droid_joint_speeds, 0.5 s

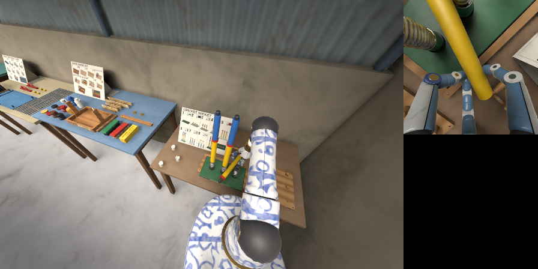R joints 12 67 -10 83 32 43 -38, 530 -102 51, -8 25 -96, 99 -7 -10, 22, tips 0 -16 142, 29 15 147, -6 -5 141. Torso joints 576. Base. Camera 19 153 918, 66 2 -75, 2 -100 0

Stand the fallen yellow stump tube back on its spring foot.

[0.01, -0.09, 0.11, 0.29, 0.10, -0.50, -0.16, 0.95, 0.000, 0.000, 0.000, 0.002, -0.002, 0.000, 0.000, 0.000, 0.000, 0.000, 0.000, 0.000, 0.000]
